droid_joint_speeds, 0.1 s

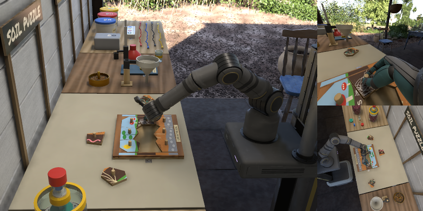R joints -30 47 -32 95 145 -61 2, 507 -134 884, 46 -52 -72, -76 -65 -1, 2, tips 13 28 104, 13 48 106, 6 38 52. Torso joints 522. Base. Camera 556 1181 1630, -6 -88 -46, -100 5 3

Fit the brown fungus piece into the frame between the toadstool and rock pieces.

[0.00, 0.00, 0.00, 0.00, 0.00, 0.00, 0.00, 0.95, -0.001, -0.020, 0.005, 0.000, 0.017, 0.006, 0.000, 0.000, 0.000, 0.000, 0.000, 0.000, 0.00]
